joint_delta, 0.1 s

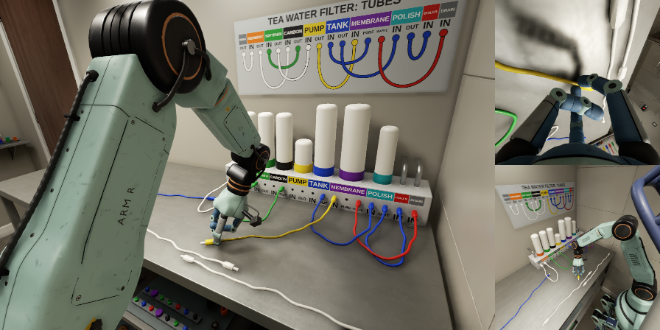R joints -6 17 107 20 62 -141, 368 117 14, -28 29 -91, -63 66 41, 16, tips 0 29 102, 9 3 144, -10 2 144. Torso joints 164. Base. Camera -52 -248 430, 80 49 -35, 50 -86 -6

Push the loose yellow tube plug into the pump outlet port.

R500500500500500500499t500500501i480491485m520493486 B500500500
